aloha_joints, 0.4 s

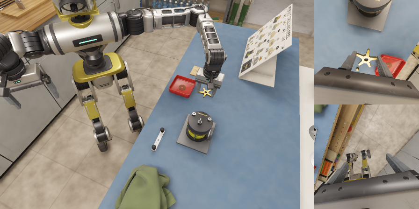R joints 138 53 -109 115 -56 97 -120, 344 -211 309, 0 0 -100, 0 -100 0, 110. L joints 91 81 -93 101 90 -88 -27, 392 437 111, 0 0 -100, -72 -69 0, 58. Torso joints 378. Base. Camera 862 25 793, -57 21 -79, 36 93 -2
[1.583, 1.421, -1.623, 1.759, 1.563, -1.531, -0.472, 0.53, 2.407, 0.923, -1.898, 2.009, -0.981, 1.693, -2.102, 1.00, 0.378, 0.000, 0.000, 0.000]

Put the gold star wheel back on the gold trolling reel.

[1.709, 1.359, -1.642, 1.721, 1.608, -1.629, 0.185, 0.49, 2.407, 0.922, -1.898, 2.009, -0.981, 1.693, -2.102, 1.00, 0.378, 0.000, 0.000, 0.000]
